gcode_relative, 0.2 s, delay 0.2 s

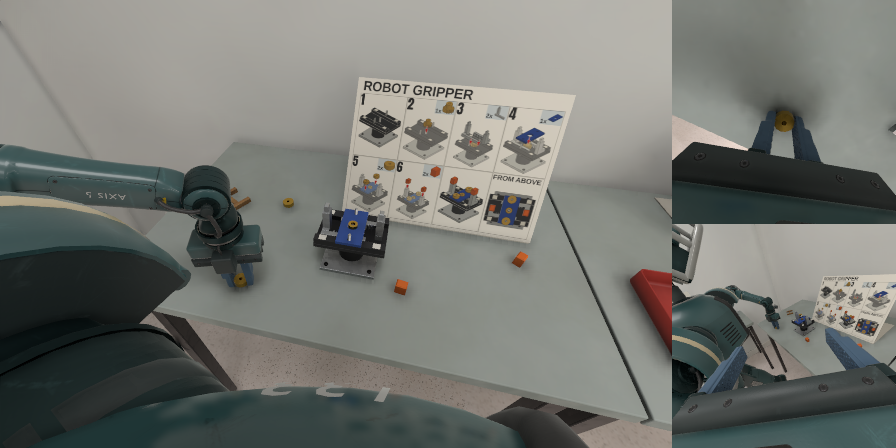R 280 -302 363, 17 97 -19, 98 -18 -5, 110. L 272 372 17, 0 1 -100, 63 -78 -1, 24. Base. Head 33 45. Camera 98 44 485, 60 38 -70, 54 -84 0

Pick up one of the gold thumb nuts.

T2 G91 G1 X5.0 Y-5.2 Z19.5 A0.3 B-0.4 C0.8 S17.0
